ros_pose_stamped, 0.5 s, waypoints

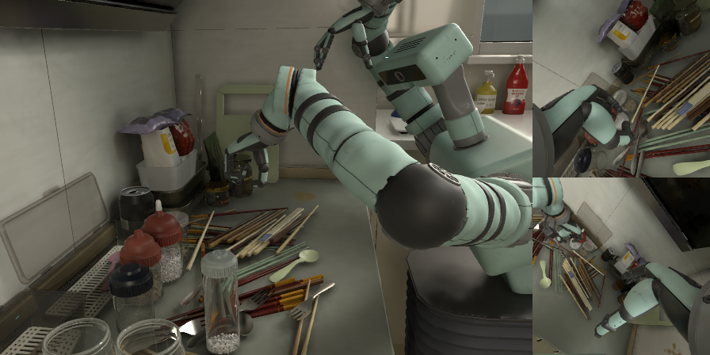R 405 -9 362, 0 0 -100, 100 0 0, 81, tips 13 -10 103, 18 89 104, 3 90 105. L 574 194 163, 3 -5 -100, -94 33 -4, 11, tips 15 -23 91, 15 -56 92, 6 -37 62. Camera 422 949 417, 14 -95 -29, -99 -14 -2
right_pose: {position: {x: 0.4049, y: -0.0094, z: 0.3616}, orientation: {x: -0.707, y: -0.707, z: 0.002, w: 0.001}}
right_gripper: {position: 0.0806}
right_thumb: {thumb_x: 0.0126, thumb_y: -0.0103, thumb_z: 0.1033}
right_index: {index_x: 0.0178, index_y: 0.0890, index_z: 0.1043}
right_middle: {middle_x: 0.0034, middle_y: 0.0896, middle_z: 0.1053}
left_pose: {position: {x: 0.5738, y: 0.1944, z: 0.1634}, orientation: {x: 0.578, y: -0.815, z: 0.027, w: 0.002}}
left_gripper: {position: 0.0106}
left_thumb: {thumb_x: 0.0145, thumb_y: -0.0232, thumb_z: 0.0907}
left_index: {index_x: 0.0145, index_y: -0.0560, index_z: 0.0919}
left_middle: {middle_x: 0.0056, middle_y: -0.0367, middle_z: 0.0621}

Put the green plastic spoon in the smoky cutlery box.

right_pose: {position: {x: 0.4043, y: -0.0094, z: 0.3617}, orientation: {x: -0.707, y: -0.707, z: 0.001, w: 0.001}}
left_pose: {position: {x: 0.4816, y: 0.1754, z: 0.1043}, orientation: {x: 0.478, y: -0.878, z: 0.003, w: 0.000}}
left_thumb: {thumb_x: 0.0146, thumb_y: -0.0231, thumb_z: 0.0908}
left_middle: {middle_x: 0.0055, middle_y: -0.0367, middle_z: 0.0622}
